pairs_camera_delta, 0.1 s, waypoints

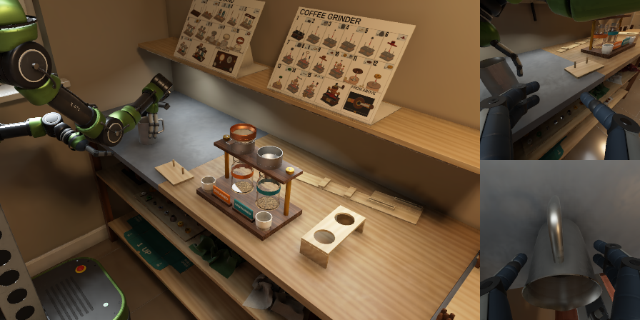R -410 -134 1652, -22 90 38, 54 44 -72, 102, tips 0 -60 145, 12 59 146, -12 59 146. L -506 -54 1464, 95 16 28, 11 65 -75, 62, tips 0 40 146, 12 -39 146, -12 -39 146. Base. Camera 1623, 0 -85 -52

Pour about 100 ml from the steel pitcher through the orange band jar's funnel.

R: position x=+0 y=+0 z=+0 rotation rx=+0.1 ry=+0.0 rz=-0.1 grip=-36 thumb thumb_x=+0 thumb_y=+20 thumb_z=+0 index index_x=+0 index_y=-19 index_z=+0 middle middle_x=+0 middle_y=-20 middle_z=+0 | L: position x=+1 y=-1 z=+0 rotation rx=-0.2 ry=-0.1 rz=+0.1 grip=+1 thumb thumb_x=+0 thumb_y=+0 thumb_z=+0 index index_x=+0 index_y=-1 index_z=+0 middle middle_x=+0 middle_y=+0 middle_z=+0 | base forward=+0 left=+0 turn_left=+0.0
